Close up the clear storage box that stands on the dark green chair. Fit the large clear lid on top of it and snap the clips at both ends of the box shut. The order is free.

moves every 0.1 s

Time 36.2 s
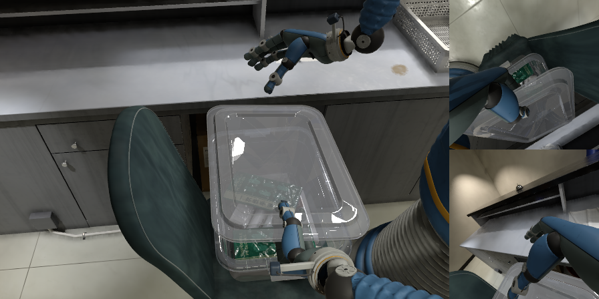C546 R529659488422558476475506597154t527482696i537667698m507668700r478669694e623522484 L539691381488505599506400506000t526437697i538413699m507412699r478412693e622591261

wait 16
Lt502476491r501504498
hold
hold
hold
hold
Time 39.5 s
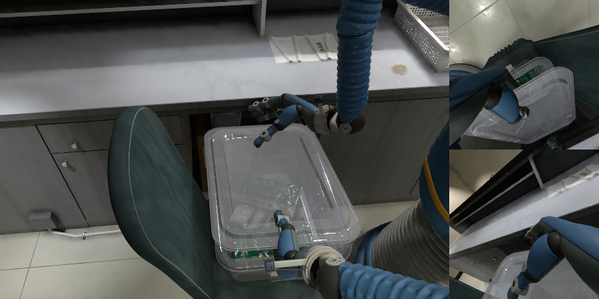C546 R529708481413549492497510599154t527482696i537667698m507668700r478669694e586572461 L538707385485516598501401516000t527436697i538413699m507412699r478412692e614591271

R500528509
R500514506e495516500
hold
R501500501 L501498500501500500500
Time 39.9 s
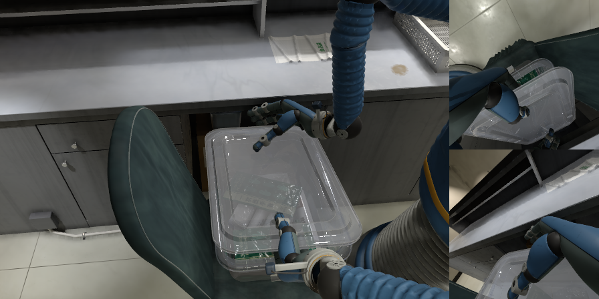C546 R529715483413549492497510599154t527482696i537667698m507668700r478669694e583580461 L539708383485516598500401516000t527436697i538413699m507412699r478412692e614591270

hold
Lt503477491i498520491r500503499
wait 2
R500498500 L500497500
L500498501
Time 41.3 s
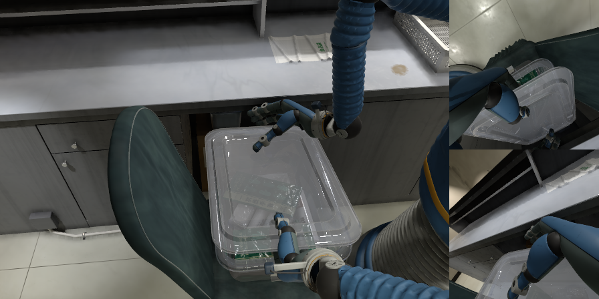C546 R528715483413549492497510599154t527482696i537667698m507668700r478669694e583580461 L538708383486516598500401516000t527437697i538414699m507413699r478413692e614591271

R501499493 Lt500501500i500499500m500499500r500499500
R501498493 Lt500502500i501498500m500498500r500497500
R501498495 L501498500t500503500i501497500m500496500r500496500
L501498499499500500500t500504500i500497500m500496500r500495500
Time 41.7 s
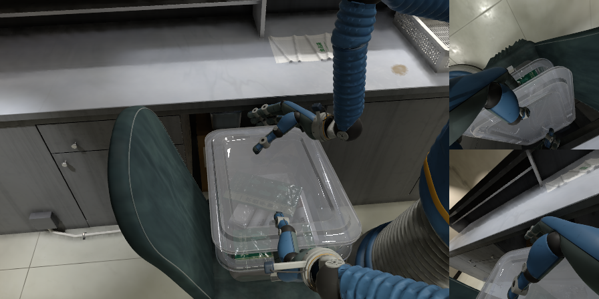C546 R529715481413549492497510599154t527482696i537667698m507668700r478669694e584580459 L538708383486516598500401517004t527439697i539410700m507410699r478410692e614591271

L501499494493500499500t500513500i500485500m501489499r500487501
L502501488486501498500t500514501i499483500m501487500r500486501
L502504483480501497500i499484499m501484500
L502506480477502496500t500506501i498494500m500489500r500495500
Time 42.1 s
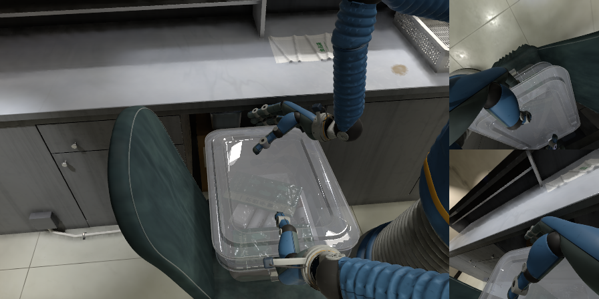C546 R529715480413549492497510599154t527482696i537667698m507668700r478669694e584580459 L539709380486526595498404527034t527453698i538392699m507394699r478395694e612582278

L501506478475502496500i499501500r500498500
L501505477476502496500i499504500m500500501e488455570
L501505476479502497500i499505500m500504501e490467560
L501507476483501498500i499504500m500505501r500501500e492481545
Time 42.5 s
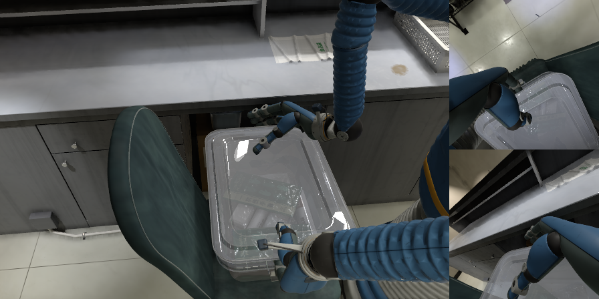C546 R529715481413549492497510599154t527482696i537667698m507668700r478669694e584580459 L539713373490549587495413549038t526456698i537393700m507391700r478393693e609566297

L502509479i500504500
L502510482m500502500
L502509484497500500500
L502507485
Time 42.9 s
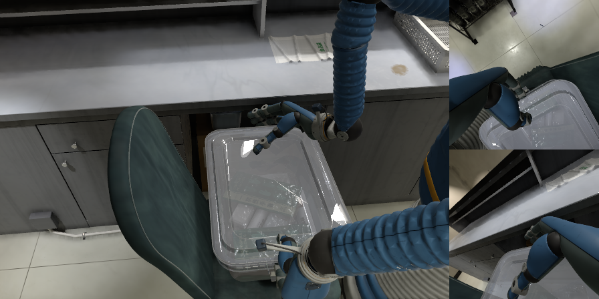C546 R529715481413549492497510599154t527482696i537667698m507668700r478669694e584580459 L540717367491556582494417556035t526456698i537396700m507394700r478393694e608564302

L502508486
L503509488
R501499500 L503508485i501500500m499499500
L503505482i500498500
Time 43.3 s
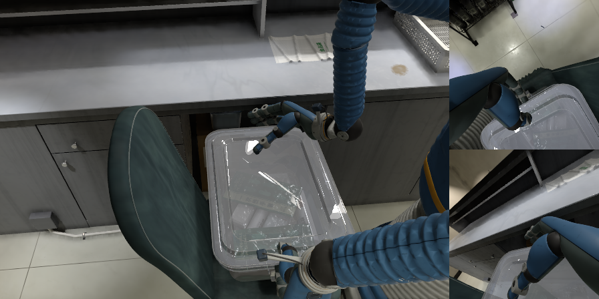C546 R529715481413549492497510599154t527482696i537667698m507668700r478669694e584580459 L540719363491557582494418557033t526456698i537399699m507396699r478394694e608566300

L503502484i500496501
L502499490
Li500499500
hold
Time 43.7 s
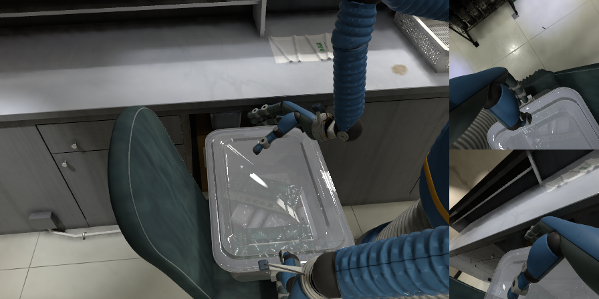C546 R529715480413549492497510599154t527482696i537667698m507668700r478669694e584580459 L541720358491557582494418557035t526456698i537395700m507394700r478394694e609566297

hold
hold
hold
hold
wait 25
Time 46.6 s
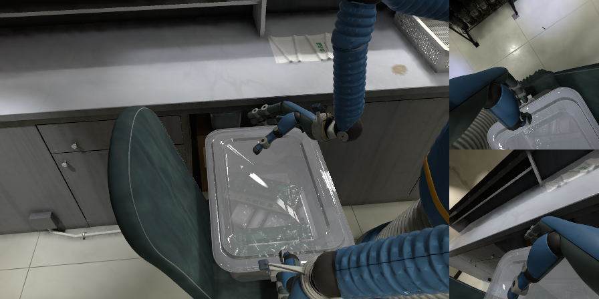C546 R529715481413549492497510599154t527482696i537667698m507668700r478669694e584580459 L541720358491557582494418557035t526456698i537395700m507394700r478394694e609566297

Re498504507
Re495506521
Re493508533
Re492510543
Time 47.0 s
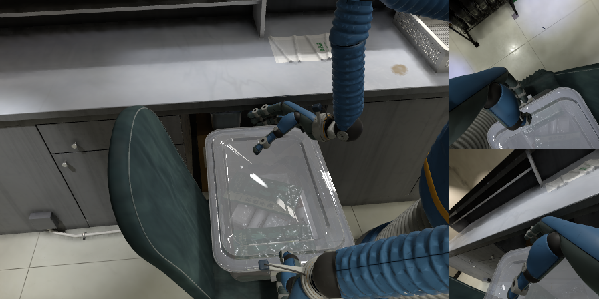C546 R529715480413550493497510599154t527482696i537667698m507668700r478669694e583580464 L541720358491557582494418557035t526456698i537395700m507394700r478394694e609566297

Re493512545
R501499501499499501500e494514547
Re495516546
Re496517546
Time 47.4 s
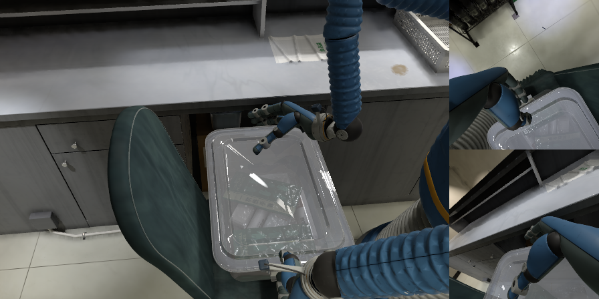C546 R529716481414550493497510599154t527482696i537667698m507668700r478669694e581583477 L541720358491557582494418557035t526456698i537395700m507394700r478394694e609566297

Re497519545
Re499519542
hold
hold
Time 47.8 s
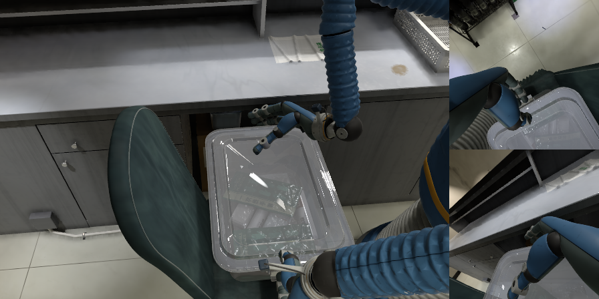C546 R529716481414550493497510599154t527482696i537667698m507668700r478669694e580588490 L541720358491557581494418557035t526456698i537395700m506394700r478394694e609566297

hold
hold
R501498500
hold
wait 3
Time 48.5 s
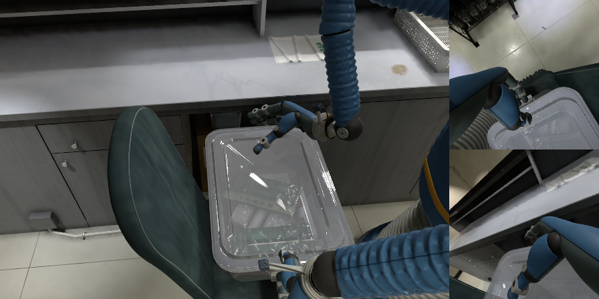C546 R529715481413549492497511599154t527482696i537667698m507668700r478669694e580589492 L541720358491557582494418557035t526456698i537395700m507394700r478394694e609566297

R514498505 L501501499502500500500t500502500i500498500m501499500r500498500
R528498510500501501500 L501503497504500500500t500510500i500490500m501490500r500490500
R543498513499502501500 L501505496505500500500t500518500i500482500m500482500r500484500
R551498511498503502500 L501505495506500500500t500524500i500476500m500481500r500478500
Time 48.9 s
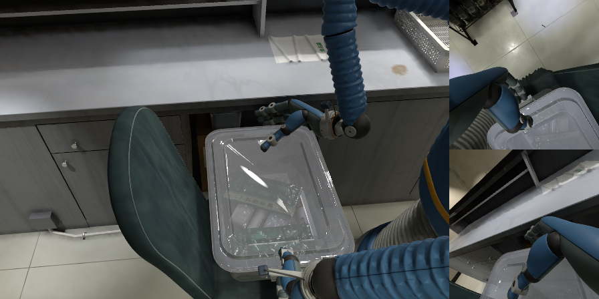C546 R537715484413549492497511599154t527482696i537667698m507668700r478669694e580589493 L541721358491554583494416554062t526469698i537381700m507381700r478381694e609569294

R554498509497504503500 L502505496506500501500t500523500i500477500m500479500r500477500
R553500509495504504500 L501505496506500501500m500484500
R543507511492501507500 L501505496506500501500m500490500
R532515514488498510500 L501505495506500501500
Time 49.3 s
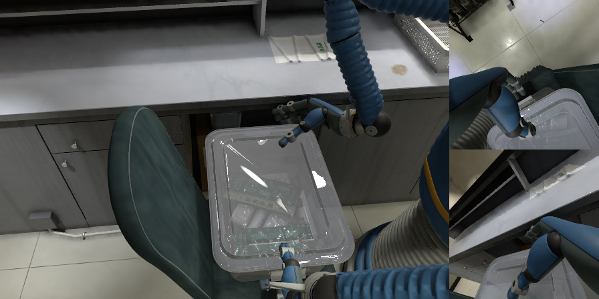C546 R552716487411544492500517599154t527482696i537667698m507668700r478669694e579595495 L541723357491549587495413549099t526487698i537363700m507363700r478362694e610574287

R523522516485495512500 L501505496506500501500t500501500
R518525517483494513500 L501506497506501501500
R514524516482493511500 L502506498506500501500
R509522514483491508500 L501506498506500501500
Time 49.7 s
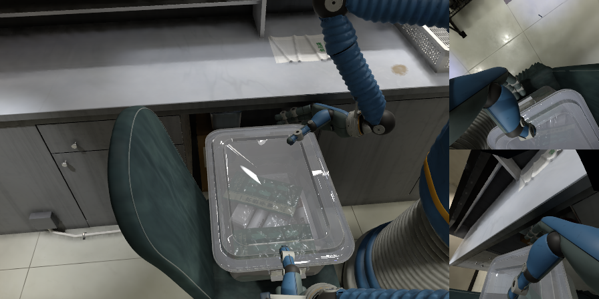C546 R556722491407529479489534593154t527482696i537667698m507668700r478669694e579609502 L541725356491543590496410543100t526488698i537362700m507362700r478362694e611581279

R502519512484489504500 L501506498506500501500
R496517509485487500500 L501507499506500501500
R492515507486486497500 L501507500507500500500
R490515505488485495500 L501508502507500500500
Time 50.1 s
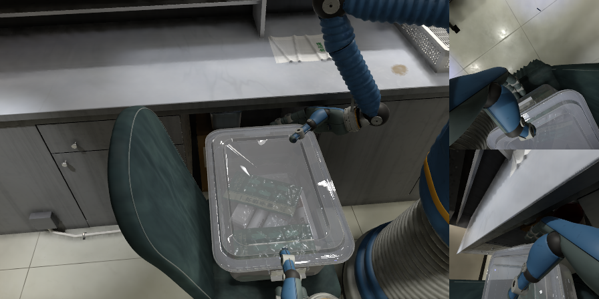C546 R555728493411521460475550583154t527482696i537667698m507668700r478669694e581612509 L541727356491537593496407537100t526488698i537362700m507362700r478362694e613588274

R489516502491485492500 L501508502506500501500
R488516499495485491500 L501508504506500501500
R489511494498488492500 L500505509504499501500
R491505490501491494500e497481488 L499502515
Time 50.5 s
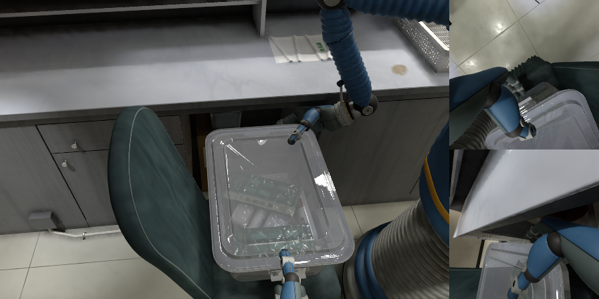C546 R552733491420524445466558574154t527482696i537667698m507668700r478669694e582608513 L541730358491531595497405531100t526488698i537362700m507362700r478362694e614595270

R493500486502493495500e496482483 L499498521
R494497487503495497500 L500497521
R496494493503499501500 L501492511
R498491502504503505500 L501486497
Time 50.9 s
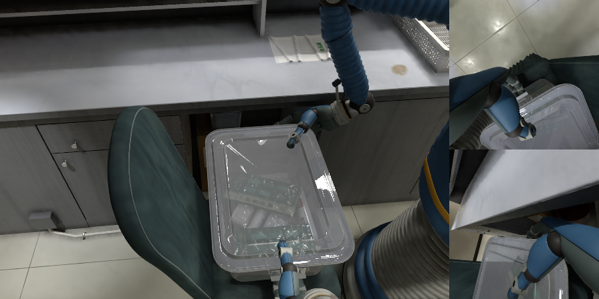C546 R550733487423527442464557574154t527482696i537668698m507668700r478669694e581603509 L541729364491531595497405531100t526488698i537362700m507362700r478362694e612595273

R499488508505505508500 L502481485e508493490
R500487510507505509500 L503478480
R500486509509505509500 L502477480
R500487506511506509500i500498501 L502475483
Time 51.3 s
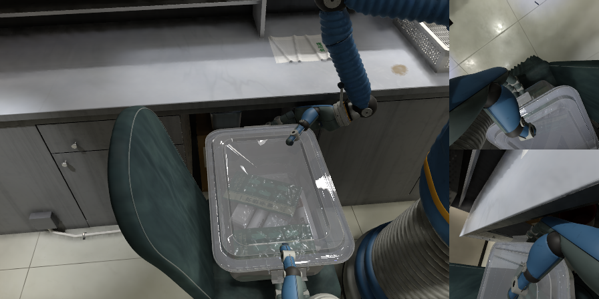C546 R549729490418524448463548580154t527482696i537669698m507668700r478669694e581607508 L541723358490532594497405531102t526488698i537361700m507361700r478361694e615591269

R499486503514506508500i500497501 L501474488
R498485500517506506500 L501473494i500502500
R497484495521504503500 L501473500m500503500
R496484490525503498500i501496501e493489461 L501473505
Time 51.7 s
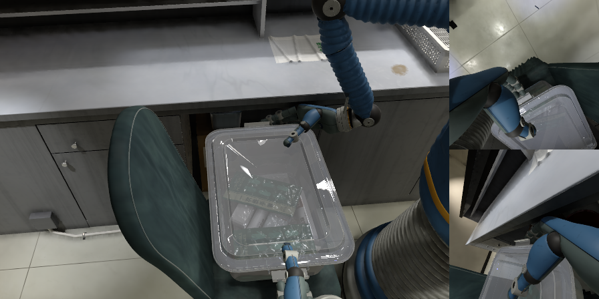C546 R548725491412526459467530590154t527482696i537666698m507668700r478669694e579611504 L541716354490532594497405532102t526488698i537363700m507358700r478361694e619585267

R495487482524502494500i500499501e493480457 L501475512m500506499
R494489477522502492500e494475455 L500478518m500506500
R497492475520500491500e496476458 L500484522
R500495475517498491500i500501500 L500488524i500499500m500499500
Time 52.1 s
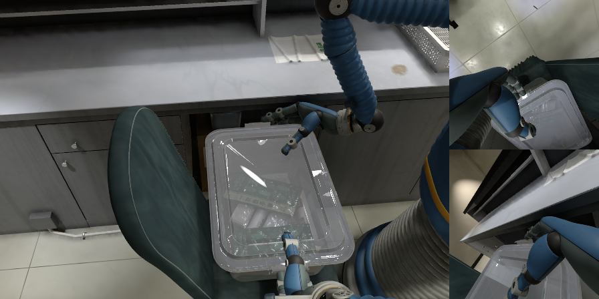C546 R547723485415542470471510595154t527483696i537667698m507668700r478669694e577604490 L541709359490532594497405532098t526488698i537364700m507365699r478361694e619579269

R502498481512498493500 L500493518
Li500497500m500496500
Ri499500500 L501499507m500495501
Rm500495500 Li500499500m500493501
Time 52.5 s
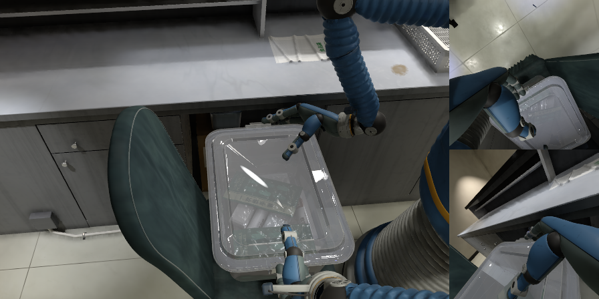C546 R548723482417549473470503595154t528482696i538667699m507672699r478669694e577601484 L540707362491532594497405532098t526488698i537363700m507366699r478361694e618577272

Rt498500500
Ri499500500m501493500 Lm499492502
Rt497500500m501492501 Lm499491502
R502497500499502501500i499500500 L502499499m499490502
R506490504497509502500m501491501 L503496491i500498500m500489501
R508481505496514501500t497500500m501490502 L504491481i500499500
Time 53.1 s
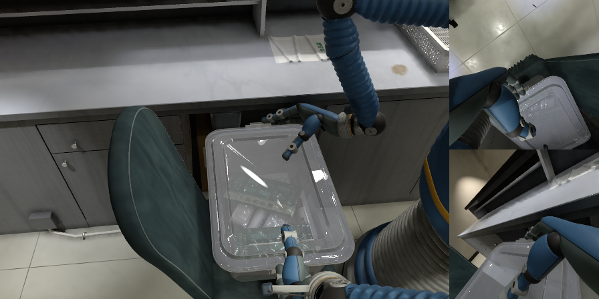C546 R548723482416548474472504596154t526482696i537667698m507670699r478669694e577601484 L541707361491532594497405532100t526488698i537362700m507364700r478361694e618577271

R508470503496516500500t499500500m501491501 L506485473m500491500
R504459496497514498500t501500500 L508477469501498501500i500501500m500496500
R499449489498510496500 L510471468501497500500m500504499
R496442484498506494500m500504500 L513468468501496500500m500506499e528484478
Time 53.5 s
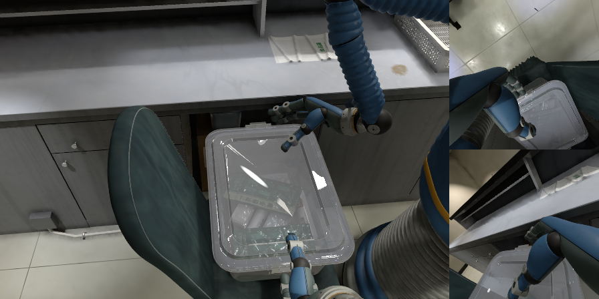C546 R549712483414549487489507599154t526483696i537667698m508662700r478669694e579590488 L543702352489531594497405531104t526488698i537362700m507356700r478361694e625574265

R493437482499503493500m499506500 L514464468500495500500m500506500e530482479
R490435483499501492500 L515463467500495500500m500503500
R487433487499498492500 L515461468500495500500
R484432492499496492500 L515461468500495500500
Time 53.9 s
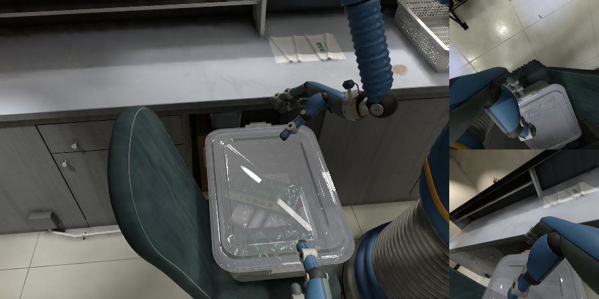C546 R547694477418557489493508599154t526483696i537667698m507667700r478669694e588564492 L546691341483531593495405531100t526488698i537362700m507362700r478361694e637566258

R482430496500494492500 L516461468500495499500
R483439499500494493500 L513465473500496500500
R489458499 L510476482
L505487492501499500500
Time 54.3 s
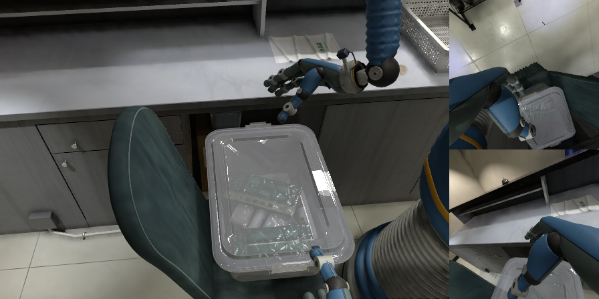C546 R542675476424564485488509599154t526482696i537667698m507667700r478669694e605542503 L551680332477531592493405531100t526488698i537362700m507362699r478361694e648559254

R498492500
hold
hold
hold
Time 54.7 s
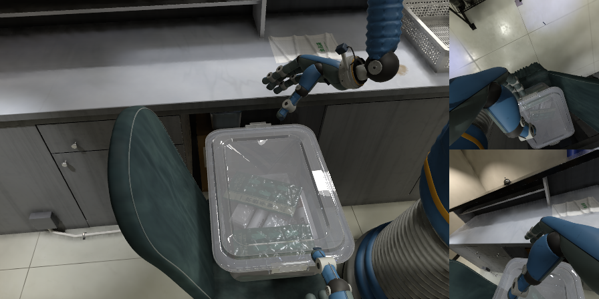C546 R541673476425564485487509599154t526482696i537667698m507667700r478669694e607540504 L551679331477530593493405530100t526488698i537362700m507362699r478361694e649559253

hold
hold
R501500502
L501498502
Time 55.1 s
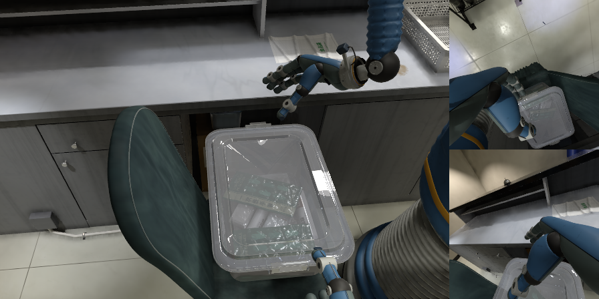C546 R541673476424563485487509599154t526482696i537667698m507667700r478669694e607540503 L551679331477530593493405530100t526488698i537362700m507362699r478361694e649559253

hold
R501499502
hold
hold
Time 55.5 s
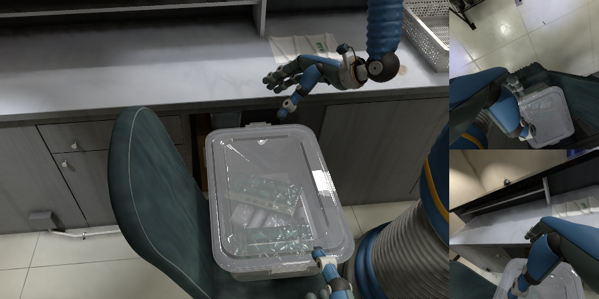C546 R542673476424563485487509599154t526482696i537667698m507667700r478669694e607541504 L551679332477530593493405530100t526488698i537362700m507362699r478361694e649559254

hold
hold
hold
hold
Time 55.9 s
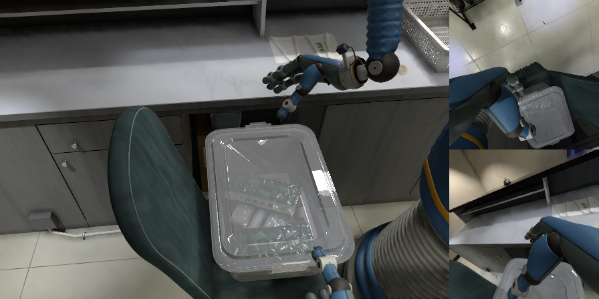C546 R541673476424563485487509599154t526482696i537667698m507667700r478669694e607541504 L551679332477530593493405530100t526488698i537362700m507362699r478361694e649559254

hold
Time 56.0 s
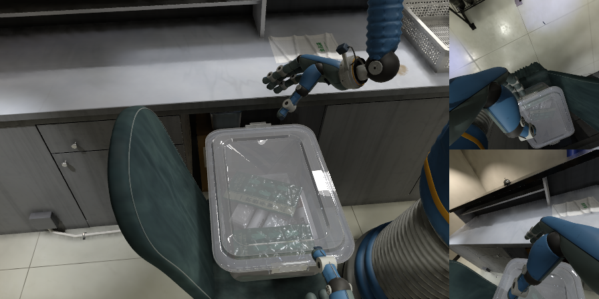C546 R541673476424563485487509599154t526482696i537667698m507667700r478669694e607541504 L551679332477530593493405530100t526488698i537362700m507362699r478361694e649559254

hold
hold
hold
hold
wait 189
done
